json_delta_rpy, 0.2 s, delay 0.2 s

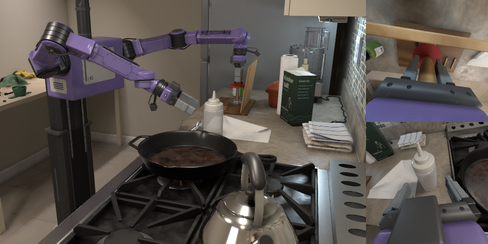R 656 -47 1059, 80 37 -47, 41 -91 -1, 92. L 576 536 1062, 0 0 -100, 21 -98 0, 41. Base. Camera 1352 -1196 1428, -52 80 -31, 84 54 0

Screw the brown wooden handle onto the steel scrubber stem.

{"left": {"position": {"x": 0.0, "y": 0.1, "z": 0.4}, "rotation": {"roll": 0.0, "pitch": -0.1, "yaw": 24.1}}}
